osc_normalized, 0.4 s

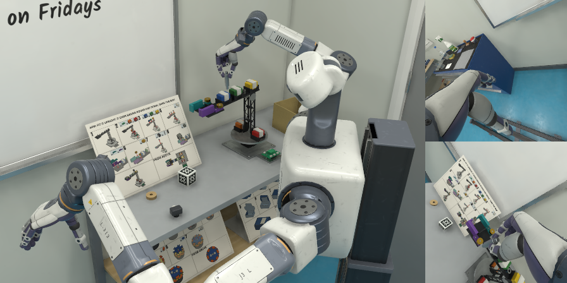R 370 -584 410, -4 -3 -100, 98 -20 -3, 3, tips 15 35 124, 16 60 125, 7 45 63, -10 43 55, -22 42 51. L 598 309 332, 0 0 -100, -100 0 0, 96, tips 15 12 123, 21 -106 124, 4 -106 125, -13 -107 122, -28 -104 102. Base. Camera 121 1047 1039, 16 -86 -48, -98 -19 1

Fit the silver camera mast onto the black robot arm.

[-0.153, -0.562, -0.107, -0.006, 0.006, 0.055, 1.00, 0.000, 0.000, 0.000, 0.000, 0.000, 0.000, 0.000, 0.000, 0.000, 0.000, 0.000, 0.000, 0.000, 0.000, 0.000, 0.000, 0.000, 0.000, 0.000, 0.000, 0.000, -1.00, 0.000, 0.000, 0.000, 0.000, 0.000, 0.000, 0.000, 0.000, 0.000, 0.000, 0.000, 0.000, 0.000, 0.000, 0.000, 0.000, 0.000, 0.000]
